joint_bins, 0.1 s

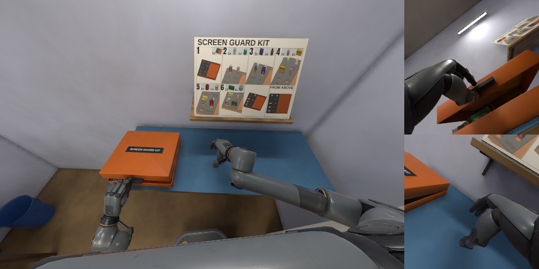R joints 10 55 -54 128 -2 -57 76, 469 -102 146, 13 20 -97, 99 8 14, 70, tips 17 3 124, 27 90 125, 6 90 125, -16 90 121. L joints -31 13 -4 81 -7 68 19, 384 311 101, 95 -24 -20, -19 5 -98, 5, tips 17 -31 124, 25 -62 125, 6 -44 75, -13 -40 66. Torso joints 767. Base. Head -5 50. Camera 127 -6 717, 64 -6 -77, -9 -100 0

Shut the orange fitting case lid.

128 128 128 128 128 128 128 186 128 128 128 128 128 128 128 128 128 128 128 128 131 128 127 122 129 133 127 5 128 128 128 128 128 128 128 128 128 128 128 128 128 128 128 128 128 128
